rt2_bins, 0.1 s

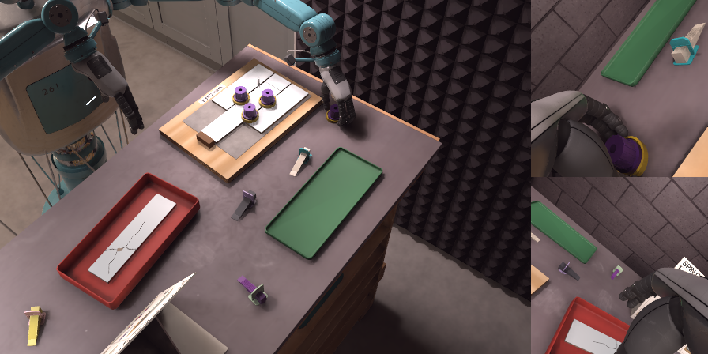R 508 -28 250, 0 0 -100, 100 0 0, 96, tips 15 -12 123, 21 106 124, 4 106 125. L 690 459 14, 1 0 -100, -99 17 -1, 50, tips 15 -13 124, 24 -78 125, 6 -78 125. Base. Camera 1367 -392 1130, -46 41 -79, 69 72 -3

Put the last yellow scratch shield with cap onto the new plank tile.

0 128 128 128 128 128 128 0 128 128 128 128 128 128 128 128 128 128 128 128 128 128 128 170 128 128 128 128 129 128 128 130 128 128 128 128
